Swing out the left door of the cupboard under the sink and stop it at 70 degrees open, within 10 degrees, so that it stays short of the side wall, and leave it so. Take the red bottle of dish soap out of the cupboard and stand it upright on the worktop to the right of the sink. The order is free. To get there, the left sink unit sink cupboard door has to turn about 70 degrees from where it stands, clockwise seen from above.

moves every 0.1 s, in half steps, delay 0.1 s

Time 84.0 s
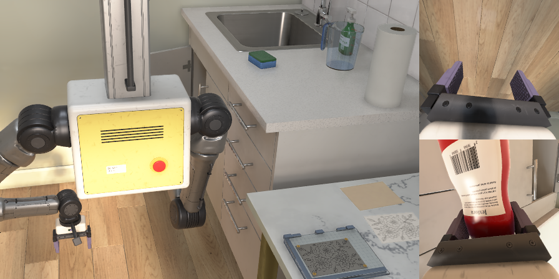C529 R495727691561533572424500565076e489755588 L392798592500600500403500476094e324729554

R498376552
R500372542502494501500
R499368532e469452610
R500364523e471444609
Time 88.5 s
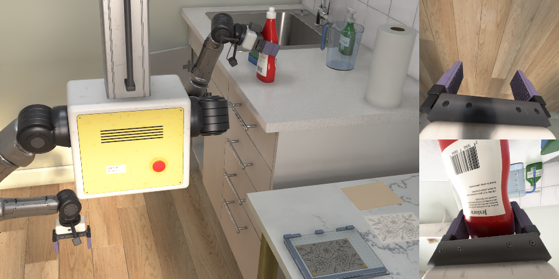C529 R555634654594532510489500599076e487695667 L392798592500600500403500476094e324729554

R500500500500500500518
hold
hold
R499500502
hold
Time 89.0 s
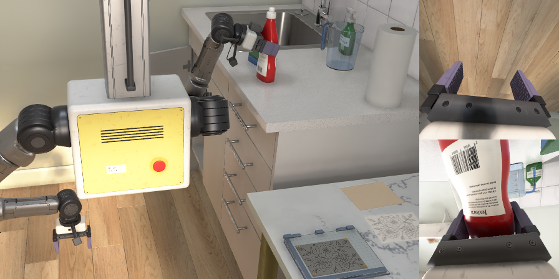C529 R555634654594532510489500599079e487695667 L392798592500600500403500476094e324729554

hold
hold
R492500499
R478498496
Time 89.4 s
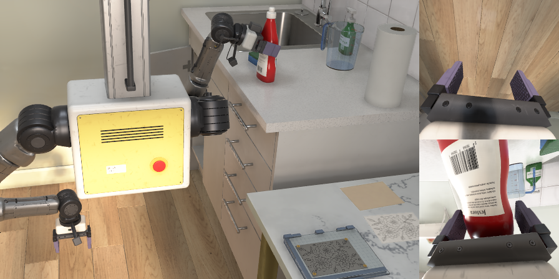C529 R555634654594532510489500599094e487695667 L392798592500600500403500476094e324729554

R455498494
R437496492
R424490492
R418480492e451486489
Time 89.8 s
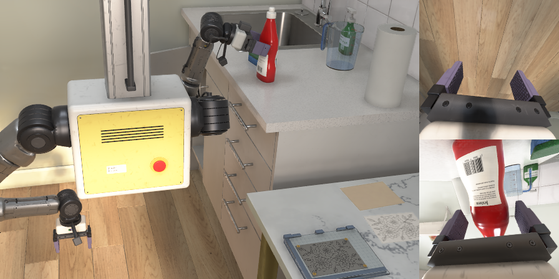C529 R545634653594532510489500599094e480695666 L392798592500600500403500476094e324729554

R422466491
R432456493
R449458494
R465468496
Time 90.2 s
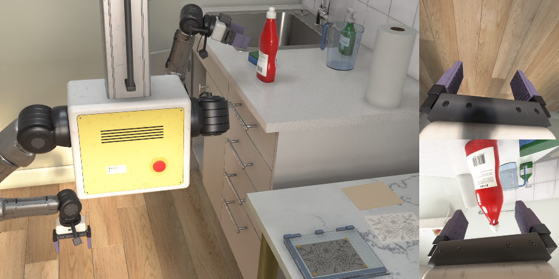C529 R529626651594532510489500599094e470691664 L392798592500600500403500476094e324729554

R482482498
hold
hold
hold
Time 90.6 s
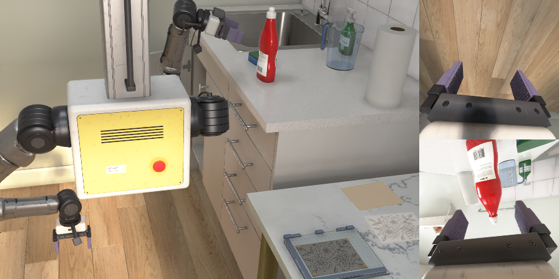C529 R526623651594532510489500599094e467686664 L392798592500600500403500476094e324729554

hold
hold
hold
hold
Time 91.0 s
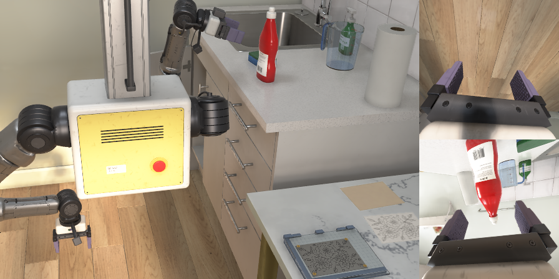C529 R526623651594532510489500599094e467686664 L392798592500600500403500476094e324729554

hold
hold
hold
hold
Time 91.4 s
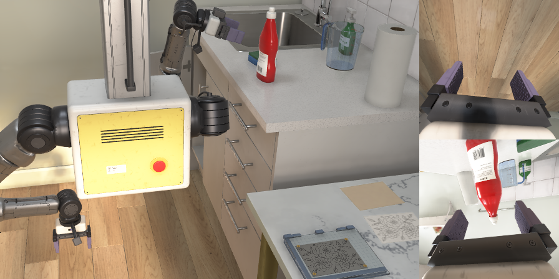C529 R526623651594532510489500599094e467686664 L392798592500600500403500476094e324729554

done
